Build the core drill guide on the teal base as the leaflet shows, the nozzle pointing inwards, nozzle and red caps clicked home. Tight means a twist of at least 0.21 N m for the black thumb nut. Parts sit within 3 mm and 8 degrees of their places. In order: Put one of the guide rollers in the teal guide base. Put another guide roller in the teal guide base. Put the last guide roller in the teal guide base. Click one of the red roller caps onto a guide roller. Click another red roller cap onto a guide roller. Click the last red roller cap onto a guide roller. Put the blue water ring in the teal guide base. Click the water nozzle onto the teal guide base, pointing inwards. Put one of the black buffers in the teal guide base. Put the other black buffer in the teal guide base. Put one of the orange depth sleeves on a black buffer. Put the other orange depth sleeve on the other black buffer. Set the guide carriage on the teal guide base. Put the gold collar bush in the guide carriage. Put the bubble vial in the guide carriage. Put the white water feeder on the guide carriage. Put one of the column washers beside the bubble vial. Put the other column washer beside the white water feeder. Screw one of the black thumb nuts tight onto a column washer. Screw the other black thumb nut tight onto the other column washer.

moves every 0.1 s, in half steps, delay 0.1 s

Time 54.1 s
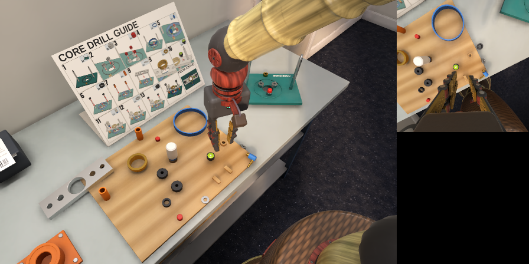C551 R505644356501600501596499528031e557504298

R436506404499498501500
R436508404497496500500
R436512404496496502500
R438518406497496503500
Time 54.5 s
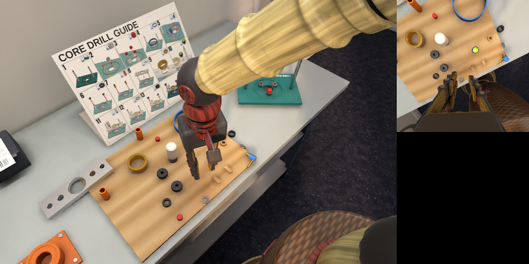C551 R491646337501600501595499530031e555504293

R439524410497494503500
R448536421497488503500
R460546438496484502500
R478548465
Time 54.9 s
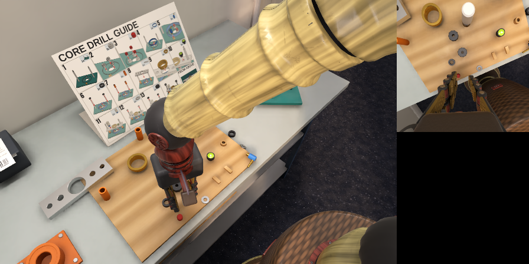C551 R482653323501600501593499537031e547507292

R493540487497496503500
R501522499
hold
hold
